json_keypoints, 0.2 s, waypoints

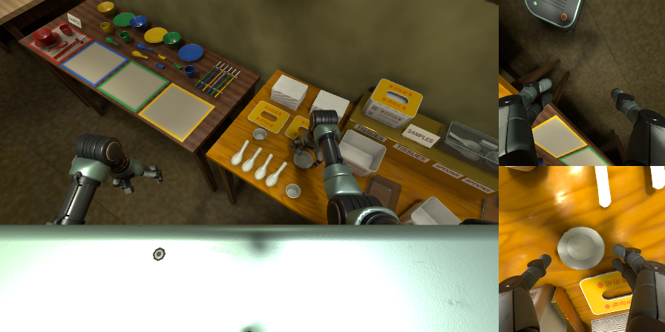R 519 -229 48, 0 0 -100, 75 67 0, 92, tips 0 -55 146, 12 54 147, -12 54 147. L 366 361 147, 0 1 -100, -32 95 1, 88, tips 0 53 146, 12 -52 146, -12 -52 147. Base. Head 0 65. Camera 114 1 834, 42 0 -91, 0 -100 0
{"right": {"points": [519.2, -229.0, 168.3, 477.5, -266.6, 48.4, 561.0, -192.0, 48.3], "thumb": [0.0, -55.3, 145.6], "index": [11.5, 53.8, 146.8], "middle": [-11.5, 53.8, 146.8]}, "left": {"points": [365.2, 359.8, 267.4, 348.2, 411.6, 147.7, 383.0, 309.7, 147.1], "thumb": [0.0, 53.0, 145.5], "index": [11.5, -51.8, 146.4], "middle": [-11.5, -51.6, 146.8]}, "base": [0.0, 0.0, 0.000], "head": [0.000, 1.140]}

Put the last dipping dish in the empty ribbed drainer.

{"right": {"points": [517.3, -228.9, 155.9, 475.4, -266.0, 35.9, 559.1, -191.4, 36.0], "thumb": [0.0, -55.5, 145.3], "index": [11.5, 53.7, 146.7], "middle": [-11.5, 53.7, 146.7]}, "left": {"points": [365.0, 359.5, 267.5, 348.1, 411.7, 147.9, 383.0, 309.4, 147.1], "thumb": [0.0, 52.7, 145.4], "index": [11.5, -52.1, 146.4], "middle": [-11.5, -51.9, 146.8]}, "base": [0.0, -0.1, 0.000]}
